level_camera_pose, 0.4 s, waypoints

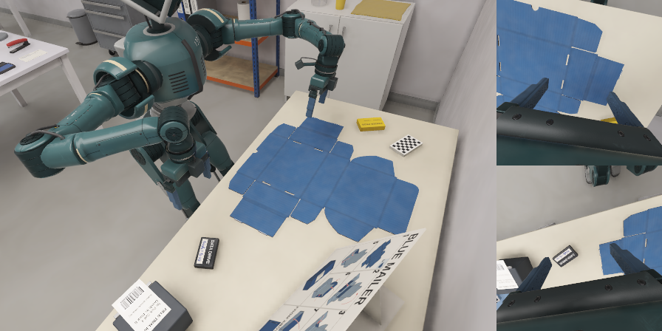R -181 602 522, 0 100 0, 53 0 85, 110. L 195 630 899, -14 99 -8, 51 14 85, 110. Base. Camera 762, -4 71 70, 100 6 0
R455650381500600500553500585110 L549657475486599492551514585110 B500500500

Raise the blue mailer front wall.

L535652451500600500552500586110
